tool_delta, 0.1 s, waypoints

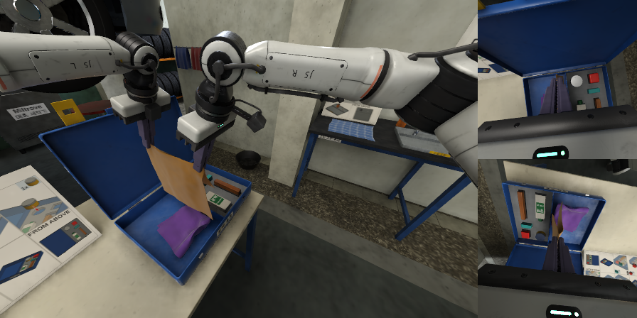R -102 261 326, -32 93 19, -51 0 -86, 3. L -289 260 441, -32 93 20, 52 0 85, 3. Base. Camera 559, 0 59 80, 100 0 0

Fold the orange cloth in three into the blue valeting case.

R500500500501500501501 L500500500500500500502
